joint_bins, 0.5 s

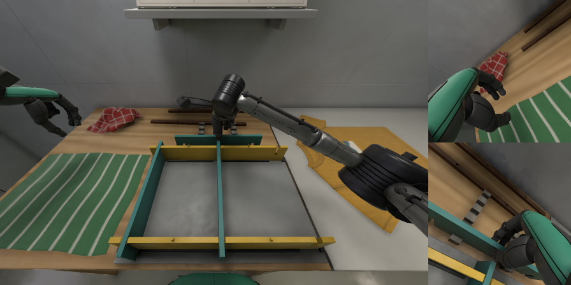R joints 80 23 -64 101 40 -94 63, 566 -13 855, -8 1 -100, 100 -1 -8, 5, tips 15 36 125, 24 56 126, 6 56 125, -10 40 63, -21 39 58. L joints 76 94 -50 115 84 -66 23, 501 405 950, 0 0 -100, -100 1 0, 30, tips 15 -24 125, 24 -69 125, 6 -69 126, -10 -40 66, -21 -39 59. Torso joints 158. Base. Head 0 31. Camera 193 0 1199, 70 0 -71, 0 -100 0

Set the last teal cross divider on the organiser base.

159 123 149 126 155 99 116 0 128 128 128 128 127 128 128 127 128 128 128 124 128 129 125 128 128 128 128 128 128 128 79 128 128 128 128 128 128 128 128 128 128 128 128 128 128 128 128 128 128 128 128 128
